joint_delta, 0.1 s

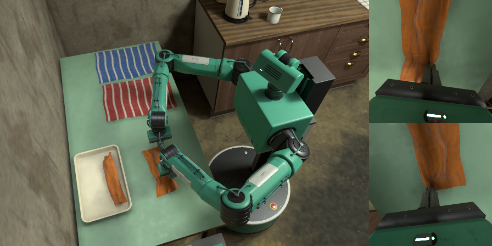R joints 89 32 -92 105 89 -86 -17, 553 -95 827, 0 2 -100, 100 -1 0, 3. L joints 108 28 -115 105 103 -68 -19, 551 86 832, -1 -5 -100, -100 0 1, 3. Torso joints 499. Base. Camera 721 729 2139, -20 -56 -80, -95 31 2

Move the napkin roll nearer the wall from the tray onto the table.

R500501500500501500499515 L500501500500501499499515 B500500500
